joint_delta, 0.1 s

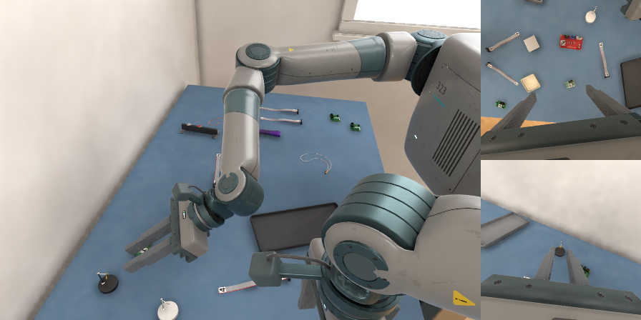R joints 90 0 -105 84 -147 72 -84, 776 143 87, 82 10 -57, 12 -99 0, 30. L joints -28 128 27 121 116 -68 44, 478 370 188, 0 0 -100, 0 -100 0, 128. Torso joints 620. Base. Camera 599 510 639, -7 -76 -64, -100 7 2

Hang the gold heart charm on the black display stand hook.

R522509511548519537508500 L500500500499500500500500 B500500500
